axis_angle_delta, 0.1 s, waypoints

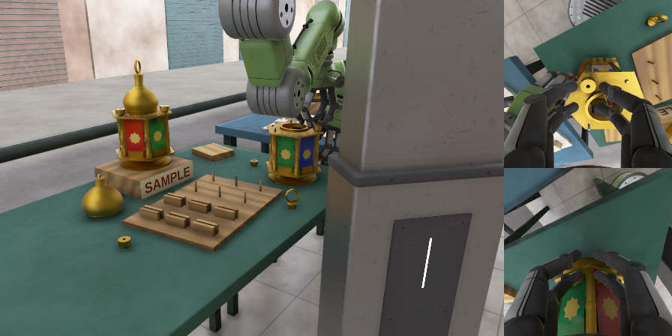R 393 -18 42, -13 35 -93, -93 -36 0, 17, tips 19 -17 147, 18 17 147, -18 17 147, -18 -16 147. L 333 22 168, 11 3 -99, -33 94 -1, 30, tips 19 23 146, 18 -23 146, -18 -22 146, -18 23 146. Base. Camera -697 400 422, 92 -19 -34, -20 -98 0

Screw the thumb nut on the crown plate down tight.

right position: -0.2 -0.2 -0.6; rotation: -0.50 0.87 -0.02 0.5; thumb: 0.0 0.0 0.0; index: 0.0 0.0 0.0; middle: 0.0 0.5 0.3; ring: 0.0 -0.2 0.0
left position: 0.0 0.3 -0.2; rotation: 0.00 -0.01 1.00 16.0; gripper: 3.1; thumb: 0.0 0.0 0.0; index: 0.0 0.0 0.0; middle: 0.0 0.0 -0.1; ring: 0.0 -0.1 -0.1
base: 0.0 0.0 0.0
